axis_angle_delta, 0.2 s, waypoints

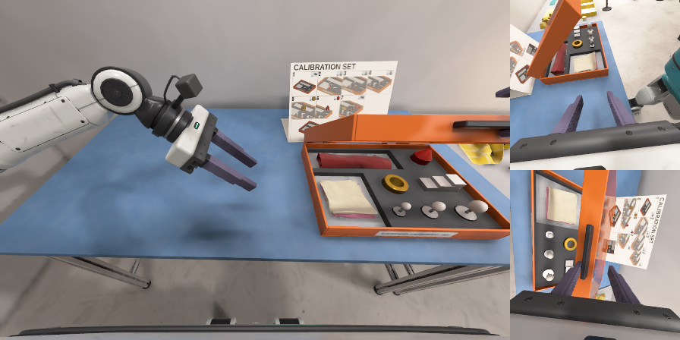R 426 -458 317, 61 -1 -79, 79 -2 61, 63. L 404 11 179, -1 -71 -71, -100 2 0, 59. Base. Head 0 48. Camera 149 0 471, 67 0 -74, 0 -100 0

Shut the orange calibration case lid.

right position: 0.1 0.3 0.4; rotation: 0.01 1.00 0.00 5.7; gripper: 6.0
left position: 0.0 0.0 0.0
base: 0.0 0.0 0.0
